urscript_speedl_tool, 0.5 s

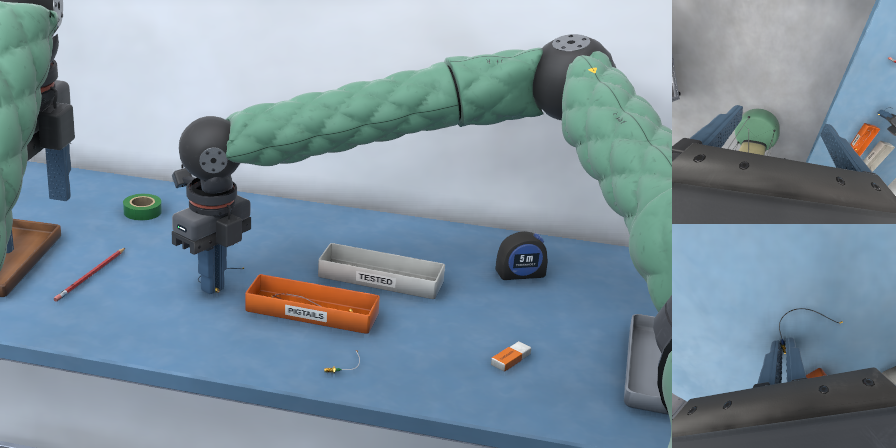R -145 805 1406, 0 100 0, 65 0 76, 8. L -278 493 986, 0 100 0, 24 0 97, 110. Camera 819, 2 45 89, 100 -4 0

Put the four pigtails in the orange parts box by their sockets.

speedl(in_tool([-0.004, 0.002, -0.057, 0.00, 0.00, -0.10]), a=5) # right
rq_move(243) # right
speedl(in_tool([0.000, 0.000, 0.000, 0.00, 0.00, 0.00]), a=5) # left
rq_move(0) # left
